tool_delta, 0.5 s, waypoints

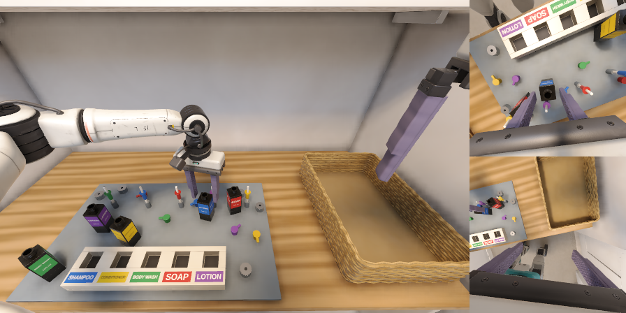R 277 170 169, 0 100 0, 94 0 -34, 128. L -94 449 387, 0 100 0, -97 0 24, 61. Base. Head 20 37. Camera 562, 0 60 80, 100 0 0

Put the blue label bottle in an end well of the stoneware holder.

R500500500 L500500536500500500474 B500500500
